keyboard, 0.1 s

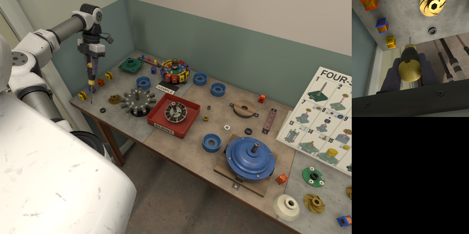R -373 540 707, -21 91 -36, 85 -1 -53, 30. Base. Camera 1499, 0 77 63, 100 1 0

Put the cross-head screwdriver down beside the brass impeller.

> x10
